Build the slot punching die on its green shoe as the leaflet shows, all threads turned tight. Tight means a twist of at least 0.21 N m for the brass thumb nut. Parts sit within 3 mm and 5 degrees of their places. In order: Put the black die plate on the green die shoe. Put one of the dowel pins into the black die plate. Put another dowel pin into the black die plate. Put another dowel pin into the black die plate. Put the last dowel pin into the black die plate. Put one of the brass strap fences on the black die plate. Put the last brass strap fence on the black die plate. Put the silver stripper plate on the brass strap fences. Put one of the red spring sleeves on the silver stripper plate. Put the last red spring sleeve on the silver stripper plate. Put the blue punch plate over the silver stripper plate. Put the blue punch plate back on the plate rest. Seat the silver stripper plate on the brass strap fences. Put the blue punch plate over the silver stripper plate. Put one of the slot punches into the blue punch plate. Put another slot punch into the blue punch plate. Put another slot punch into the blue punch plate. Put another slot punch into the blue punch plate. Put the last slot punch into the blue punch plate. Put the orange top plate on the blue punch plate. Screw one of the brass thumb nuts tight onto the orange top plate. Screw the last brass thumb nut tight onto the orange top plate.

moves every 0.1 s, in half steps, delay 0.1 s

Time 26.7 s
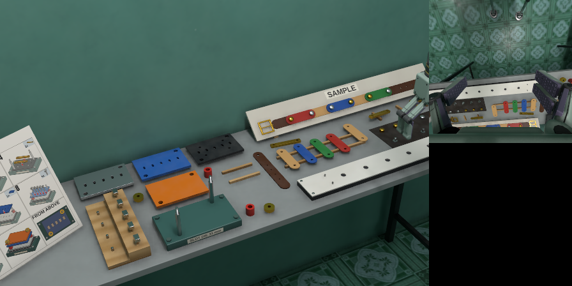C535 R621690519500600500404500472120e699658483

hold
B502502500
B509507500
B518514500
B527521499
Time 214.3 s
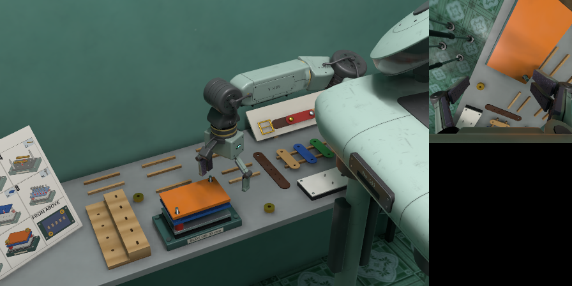C535 R504721520499600501415498552113e583674561

R597524521499432498460e608526496
R590538519499438496460
R581554516499444498460
R556566511499460498460
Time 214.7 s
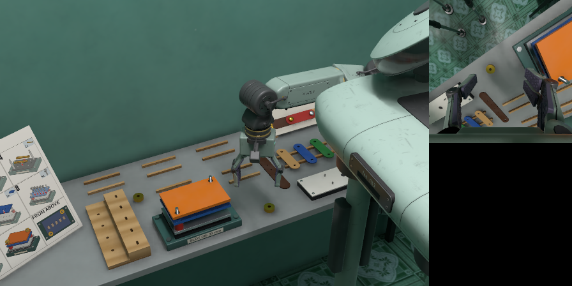C535 R521727523499600500401499513086e601680561

R530570507499478498461
R511562503
R504546501
R500524500
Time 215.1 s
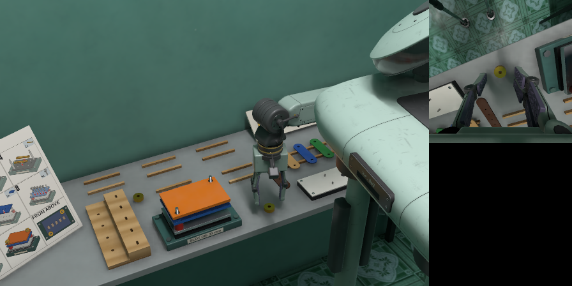C535 R527741525500600499400500498050e610691559

hold
hold
R500500500
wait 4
R500512500
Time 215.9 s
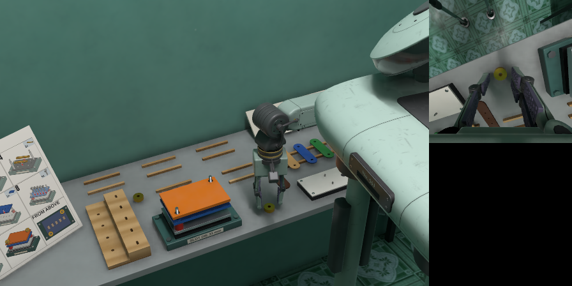C535 R527743525500600500400500498043e610693559

R500526500
R500532500
R500526500
R502516499
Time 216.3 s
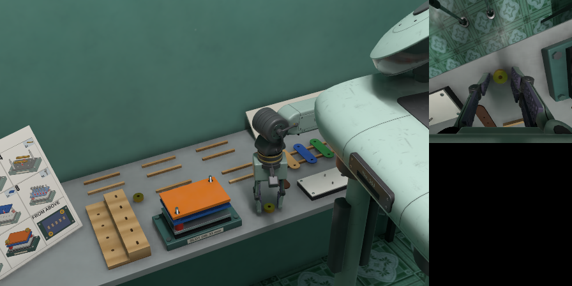C535 R527748525500600500400500498043e611695559

hold
hold
R499500498500500500477
hold
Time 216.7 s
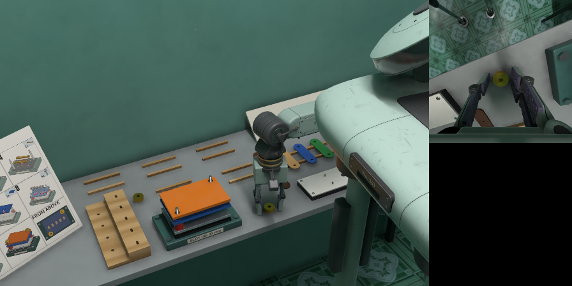C535 R527750525500600500400500498042e611696559

R500500500
hold
hold
hold
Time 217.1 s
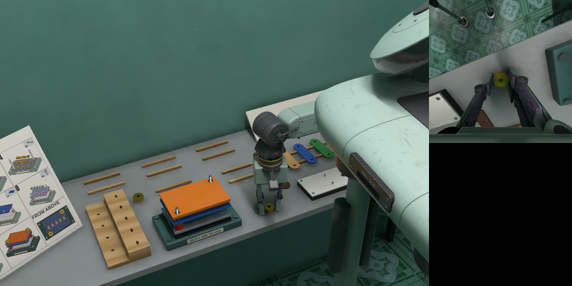C535 R527750525500600500400500498028e611696559

hold
hold
R500500500500500500490
hold
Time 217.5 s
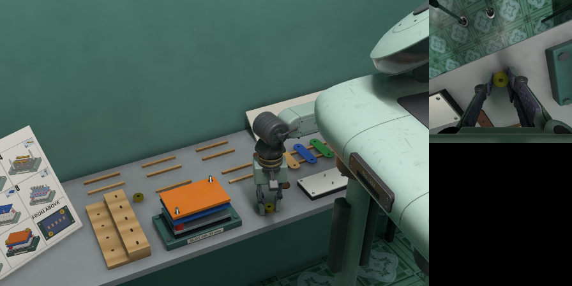C535 R527750525500600500400500498027e611696559

hold
hold
hold
R498480501500498500500
R494458500500492500500
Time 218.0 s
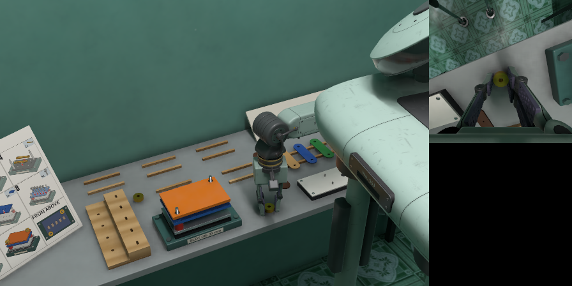C535 R527749525500600500400500498027e611696559

R476440504502474499500
R458432507502456499500
R444432508500442500500e440444509
R435436508500434500500e433444507
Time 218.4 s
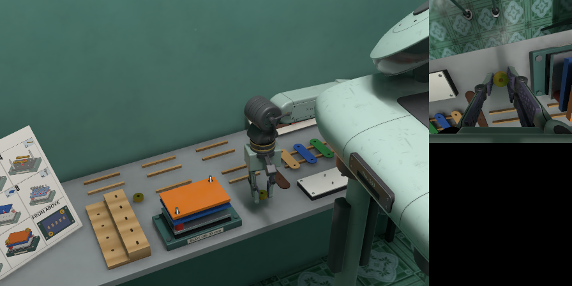C535 R519735526500600500405500469027e601686561

R433442507500430500500e433460507
R435450508500430500500e439456501
R435454508500430500500e441460498
R437456508500432500500e444462495
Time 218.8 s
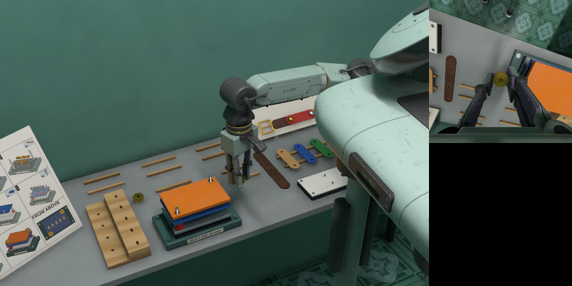C535 R505723527501600500433500426027e587677562

R435462508501432502500e445464493
R437470508501434502500e446480495
R447484507501444502500
R459496505500456500500
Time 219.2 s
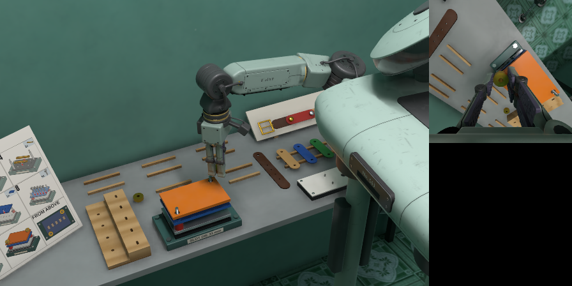C535 R493717529500600500470500405027e578672561

R474512504500472500500
R488522502501486502500
R496516501
R500506500
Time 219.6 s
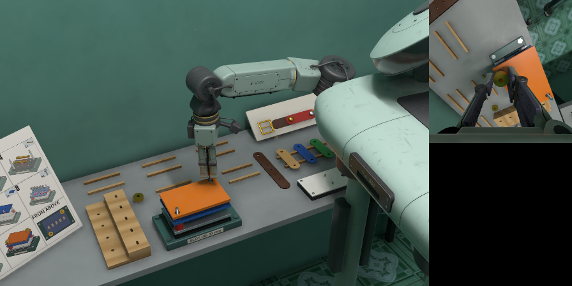C535 R489720529500600500488500401027e572676561

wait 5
R500500500
R502502499
R502506499
R500510500
R500510500
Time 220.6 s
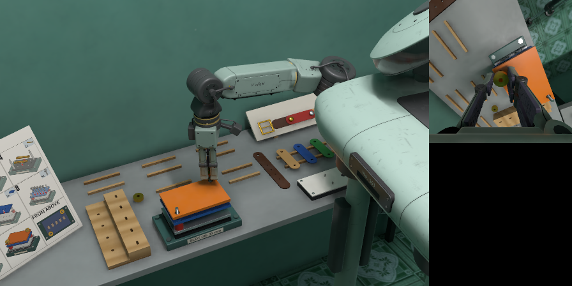C535 R489720529500600500488500401027e572676561

R500510500
R500512500
R500512500
R500510500
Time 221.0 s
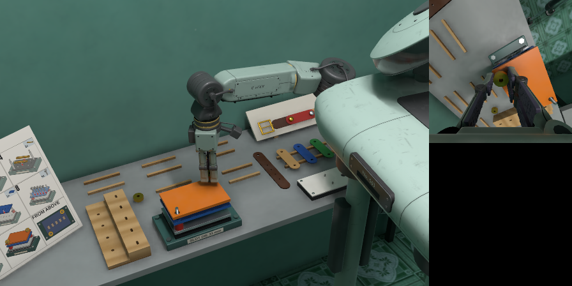C535 R489723529500600500488500401027e572677562

hold
R500500500
hold
hold
R500500500498544501500
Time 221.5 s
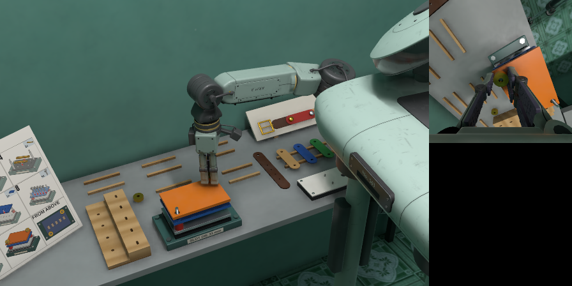C535 R489724530500600500488500401027e572678562

R500500500498588501500
R500500500498606501500
R500500500498606501500
R500500500500604500500
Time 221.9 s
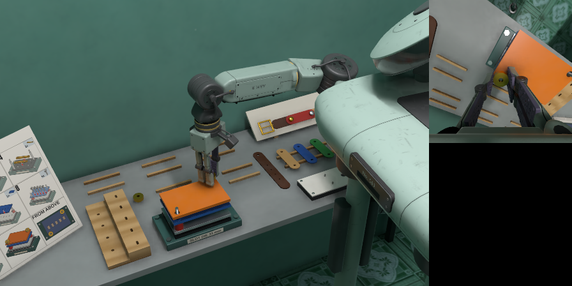C535 R489724529499600499427499432027e574672560

R499500498500606500500
R499500498500606500500
R499500498498606501500e503488495
R500500500498606501500e501494497
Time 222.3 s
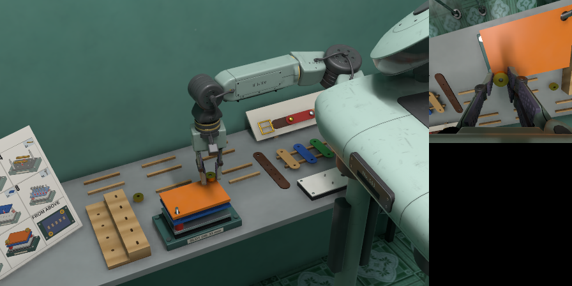C535 R489724529499600500400499503027e575667559

R500500500499606498500e499490496
R500500500499606498500e498502501
R500500500499606498500
R500500500499606498500e497508503
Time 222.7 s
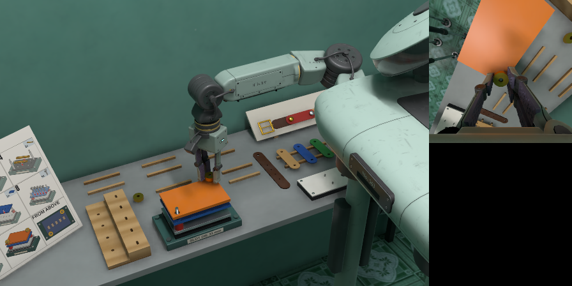C535 R489724529499600500432500574027e575665558

R498500501499606498500
R498500501497606499500e498502501
R498500501498606501500e499508503
R500500500500604500500e498504501
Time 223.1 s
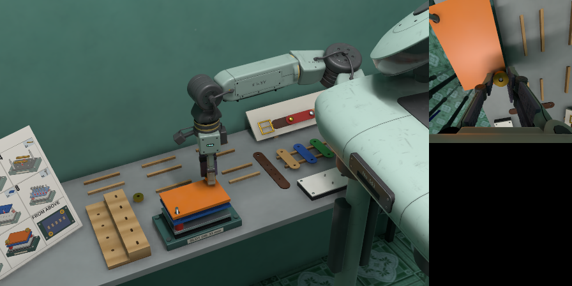C535 R488724529499600500504500600027e574666559

R500500500499606498500e499506503
R500500500497604499500
R500500500500606500500e500498500
R500500500500606500500e501504502
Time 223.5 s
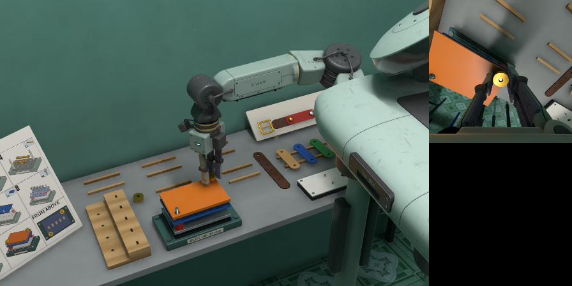C535 R488724529500600500573500568027e574666558

R501500502498604501500e502500499
R501500502497604499500e501506502
R501500502499608498500e502498499
R500500500500606500500e502498499
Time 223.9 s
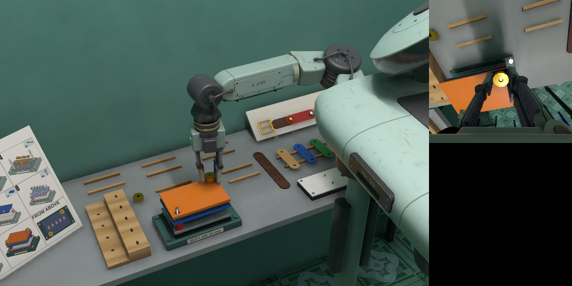C535 R488724529499600499600501496027e574666559

R500500500500604500500e500500500
R501500502499604498500
R503500501499598498500
R500500500499564498500e502482493
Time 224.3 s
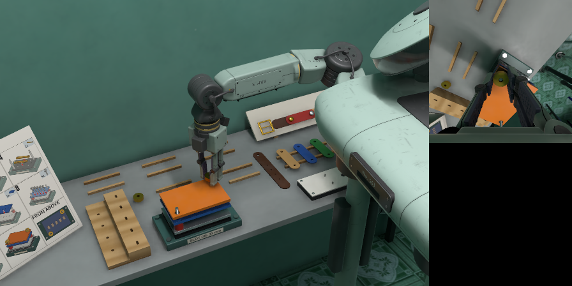C535 R488724530499600500570500429027e575663557

R500500500500524500500
R500500500500504500500
hold
R500500500500500500510
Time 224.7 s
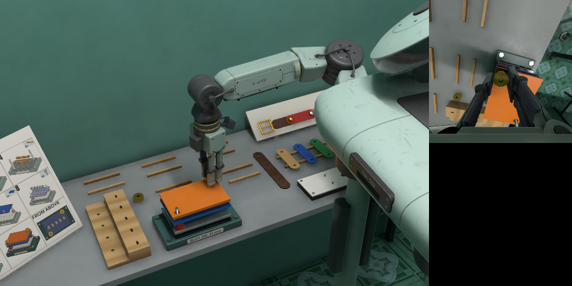C535 R489724530499600500562500421027e575662557

R500500500500496500500
R500500500500486500500
R499500498500450500500
R499500498500412500500
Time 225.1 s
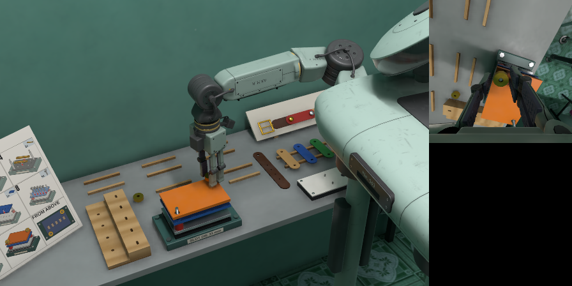C535 R488724529499600500574500432037e575664558

R500500500500392500500
R500500500500388500500e492542513
R500500500501388502500
R499500498501386502500
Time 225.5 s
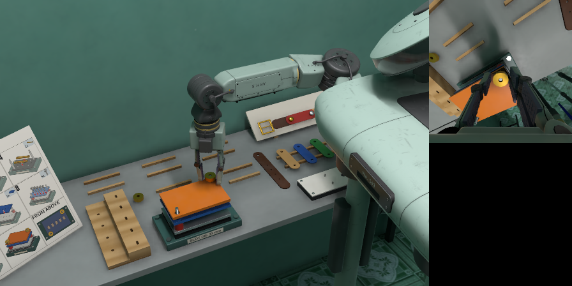C535 R488724529499600499600501507037e574672560

R500498500502388499500
R500498500502388499500
R500500500500388500500
R502500499500388500500e501506502
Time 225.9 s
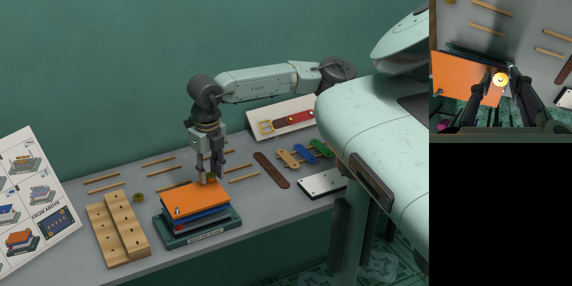C535 R489724529500600499562501578037e572678562

R500500500501390502500
R500500500501390502500e498506501
R500502500500386500500e501490497
R500500500502388499500
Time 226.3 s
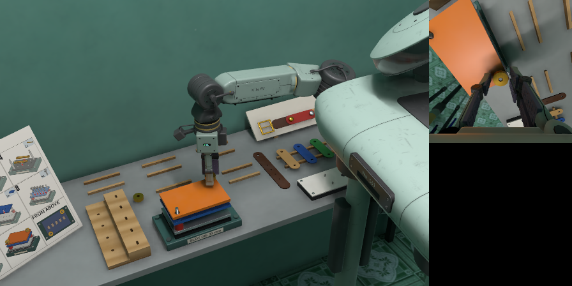C535 R489724529499600499485501599037e572677562

R502498499501388502500e501508502
R500500500500390500500e502496499
R500500500500390500500
R500500500500388500500e496508501
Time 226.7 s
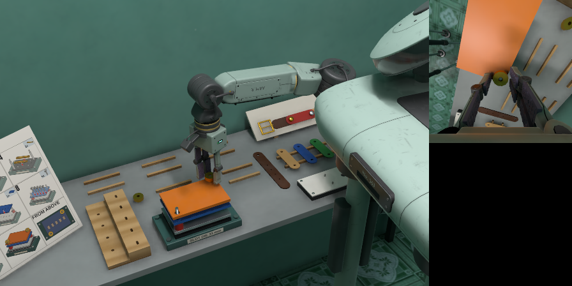C535 R489724529500600500417500556037e572678562

R500500500501388502500e504492499
R500500500501388502500
R500498500500390500500e496508501
R501500502500390500500e499494498
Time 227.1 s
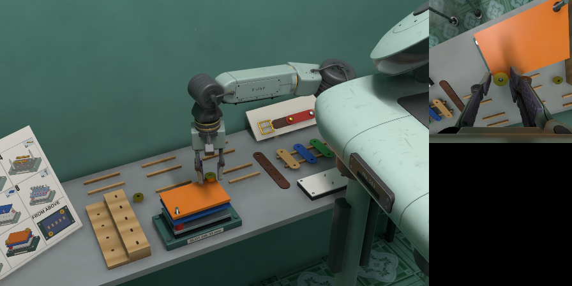C535 R489724529499600499403499476037e572679562

R501500502503390501500
R500500500503388501500e502494499
R500500500500388500500e501488497
R500500500500390500500
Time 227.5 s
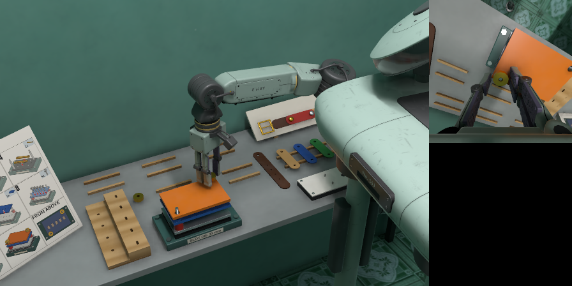C535 R489724529499600500451499413037e573677562

R500500500500388500500
R498500501500394500486
R498498501500438500500
R499498498500490500500
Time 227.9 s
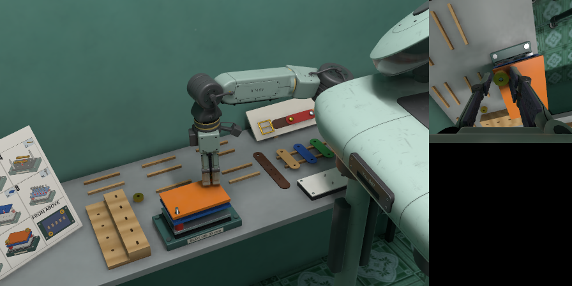C535 R489724530500600499517499401030e571682562

R502500499500546500500
R502500499500590500500
R502500499500612500500
R502500499499616498494
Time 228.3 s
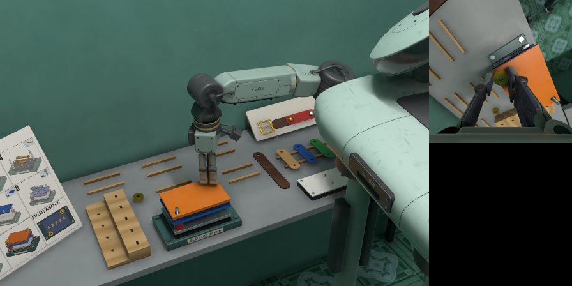C535 R488724530499600500465499406027e572678562

R502500499499616498500
R502500499499612498500
R501500497499614498500
R501500497500614500500
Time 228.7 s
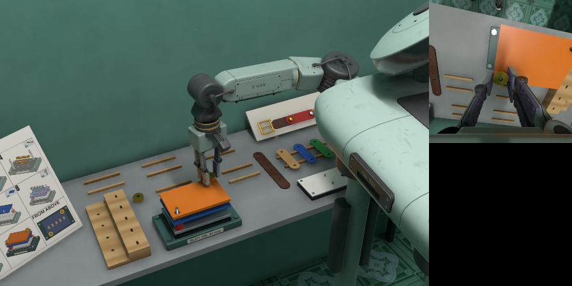C535 R489724530499600500407499464027e574670560

R501500497500614500500
R501500497497610499500e501488496
R499500498497612499500e501492497
R499500498498612501500e500500500
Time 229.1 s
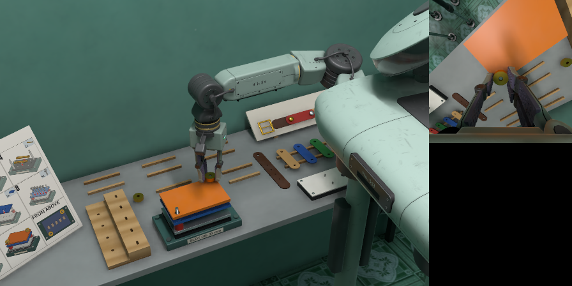C535 R489724530499600500411500546027e575666558

R499500498500612500500e498502501
R499500498499614498500e500498500
R497500499498614501500e498502501
R497500499498612501500e498504501
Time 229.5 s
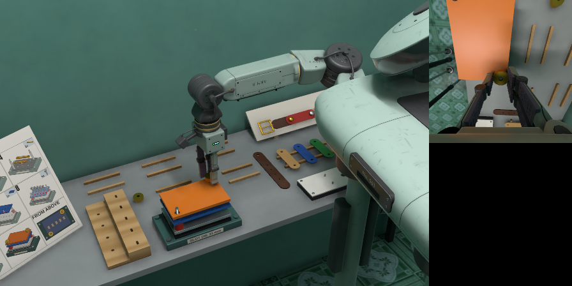C535 R489724529499600500474500596027e575666558

R498500501498614501500e497510503
R498500501500614500500
R498500501500614500500e496506501
R498500501498612501500
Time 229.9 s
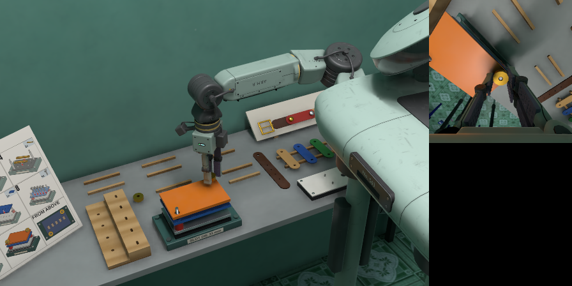C535 R489724529499600500554500584027e575666559

R498500501498614501500e498504501
R499500503500612500500e501504502
R499500503500612500500e500498500
R499500503500610500500e500500500
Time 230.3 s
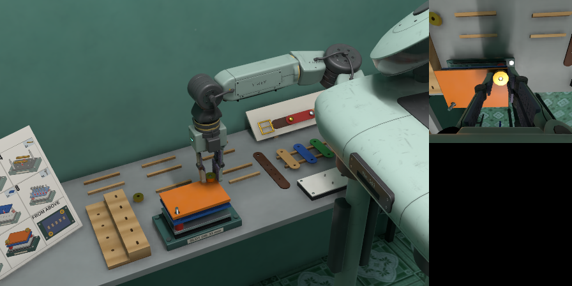C535 R489724529499600500599501516027e575666559

R501500502499612498500e501492497
R501500502499614498500e503486495
R501500502499614498500e499496498
R501500502499606498500
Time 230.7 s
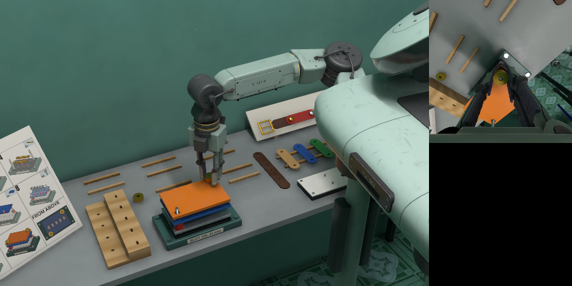C535 R488724529499600500578500437027e575665558

R501500502500566500500
R503500501500526500500
hold
hold
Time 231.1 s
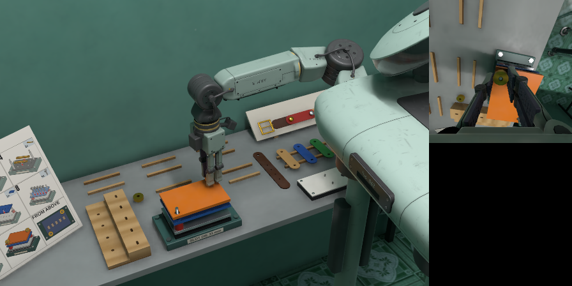C535 R488724529499600500556500417027e575662557

R503500501500496500510
R503500501500486500500
R501500502500448500500e495526510
R500500500500410500500
R499500498500390500500
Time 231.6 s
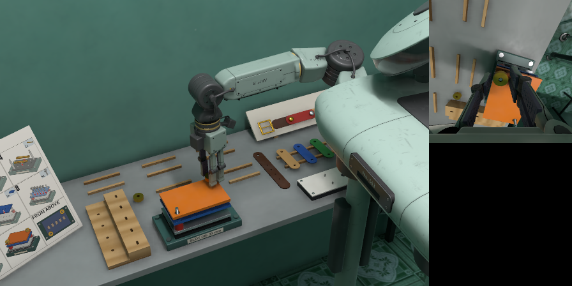C535 R489724530499600499576500435037e575667559

R499500498502388499500
R499500498503386501500e490538509
R500502500501388502500
R500500500500386500500
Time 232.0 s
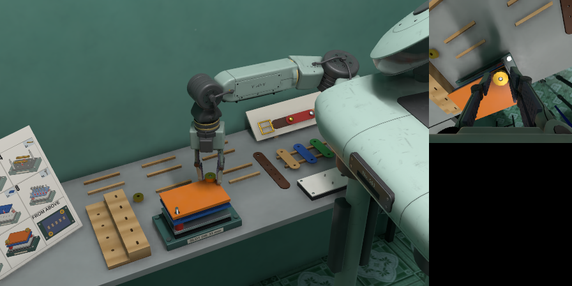C535 R489724529499600500599501512037e573675561

R500500500502388499500
R499500498500388500500e497512503
R500500500500390500500e500500500
R500500500501386502500
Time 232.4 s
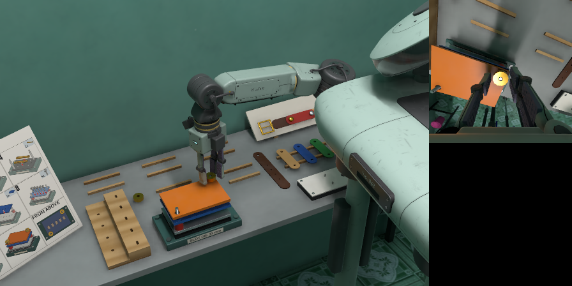C535 R489724529500600499558501582037e572678562

R500500500501388502500e502496499
R500500500500388500500e502492499
R500500500502386499500
R500502500500388500500e502498499
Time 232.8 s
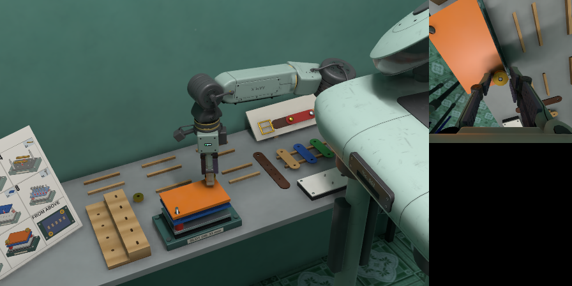C535 R489724529500600499478500598037e572678562

R500500500500388500500
R502498499501388502500e501510502
R500500500501388502500e504492499
R501500502502388499500
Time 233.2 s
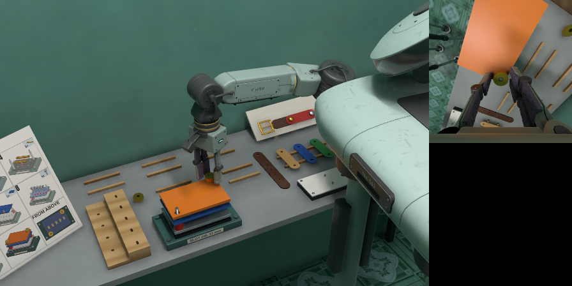C535 R489724529499600499413500550037e572678562

R500500500500386500500e498502501
R500502500500388500500e504492499
R501500502501388502500
R500498500501386502500e501508502
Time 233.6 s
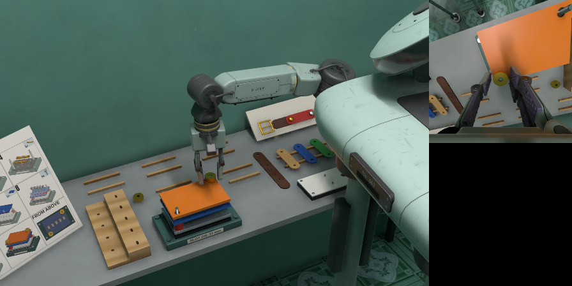C535 R489724529500600500405499469037e572678562

R500500500500386500500e502494499
R500502500502388499500
R500500500500388500500
R498500501500390500500
